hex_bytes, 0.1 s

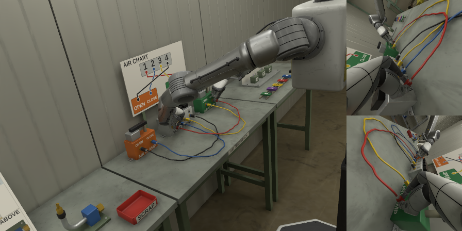R 178 660 1725, -34 91 24, -64 -4 -77, 2, tips 16 37 133, 17 61 135, 7 49 68, -11 47 60. L -93 659 1400, -29 91 29, -64 4 -77, 1, tips 17 -39 134, 17 -63 135, 7 -49 68, -11 -46 60. Base. Camera 720, -6 39 92, 99 16 0

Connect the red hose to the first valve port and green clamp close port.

8027F27D18048047F8FFF8008008008008008008008008008008008007E8802809800800800FFF800800800800800800800800800800800800800800800
